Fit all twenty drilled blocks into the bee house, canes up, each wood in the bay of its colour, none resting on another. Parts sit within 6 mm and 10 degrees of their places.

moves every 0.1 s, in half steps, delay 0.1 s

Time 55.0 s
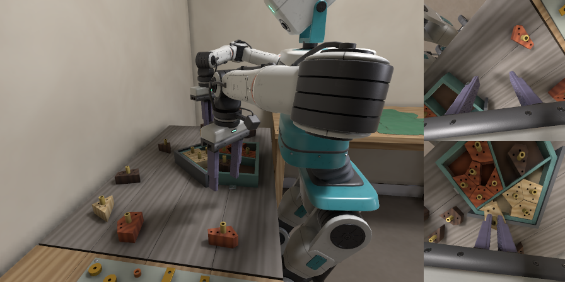C523 R488582481500600501426501433013e523510547 L499589385496600506429501430072e533517313

R491526472498470500500 L489512387490496494500
R495536488500488502500 L491518397490496494500
R498532498 L495516426
R500518502 L496510456
R502508502 L497504480496498500500
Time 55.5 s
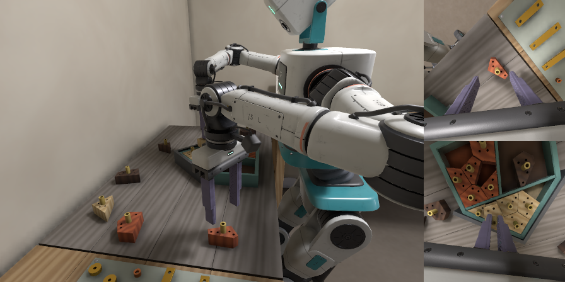C523 R486589477500600500436500423013e520514544 L498592363500600502430501428072e549531307

hold
R500500500
hold
hold
R498502500 L498510500
R498504500500498500500 L498522498
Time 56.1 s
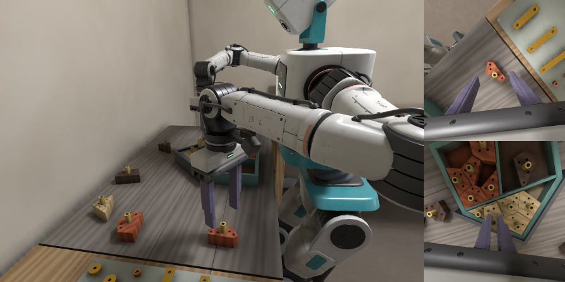C523 R486590477500600500436500423013e520514544 L498593362500600500431500428072e549531307

R500508500 L500534498
R500512500 L500540498500500500460
R500518500 L500536500500500500460
R500524500 L500526500500500500460
R500528500
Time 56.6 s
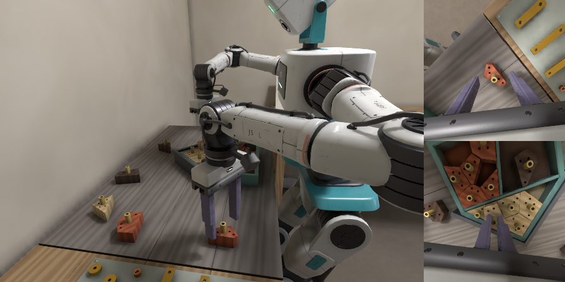C523 R486593477500600500437500423013e519516544 L498602362500600500431500428072e549531307

R500530500 L500504500500500502460
R500526500 L500500500500500502460
R500518500 L500500500500500500476
hold
hold
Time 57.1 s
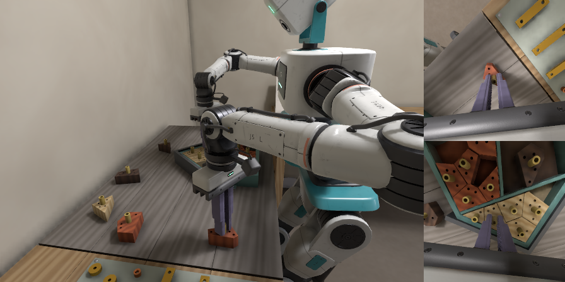C523 R486599477500600500437500423013e518519544 L498603362500600500431500428013e549531307

hold
R500502500500500500510 L500484500
L500464502
L502430510500502500500
L503406524500508500500
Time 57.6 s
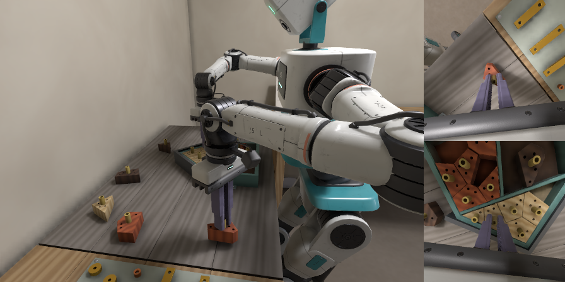C523 R486599477500600500437500423013e519519544 L498594362500600500430500428013e549530307

L507418558500518498500
R500498500 L512448593500526498500
R500484500 L515476613500532500500
R500468502 L519492623500534500500
R500450508500504500500 L518500627502536498500
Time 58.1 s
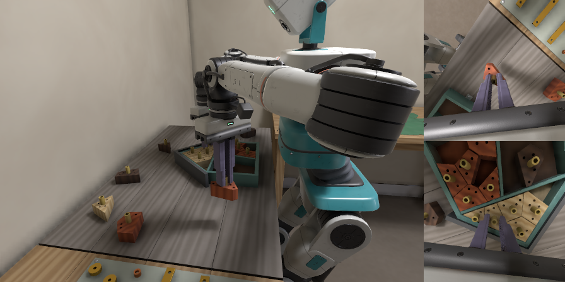C523 R486596477500600500437500423023e519518544 L501581387499600499415499447013e526513317

R499444524500510500540 L518502629502536498500e394436595
R497462558500522500540 L516502629502536500500e403440610
R496486592500534500540 L518500629504536500500e417452620
R497498616500542498540 L516500631504536498500
R494500624500546500540e569500567 L516502629502536498500
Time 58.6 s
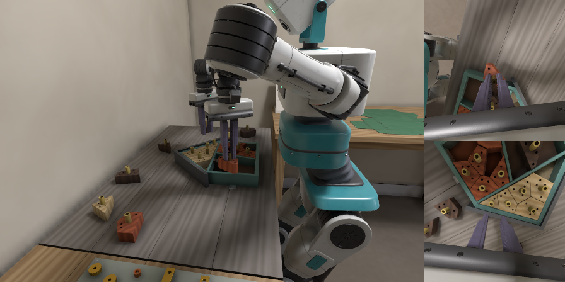C523 R486588496500600500420500440050e530515557 L506581421500600499402500479013e501499348

R494500624500548500522 L516502629502534500500
R494500624500548500500 L518500629504534500500
R494500626500548500500 L516500629502536500500e478500631
R496500626502548500500 L514502627502536500500e490502628
R496502626502548500500 L513508611502532500500
